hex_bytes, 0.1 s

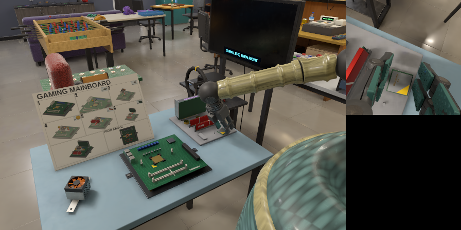R 228 608 971, 39 86 32, 62 1 -78, 44. Base. Camera 651, -1 49 87, 100 1 0

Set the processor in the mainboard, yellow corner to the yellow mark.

7FB802800800800800BA3800800800
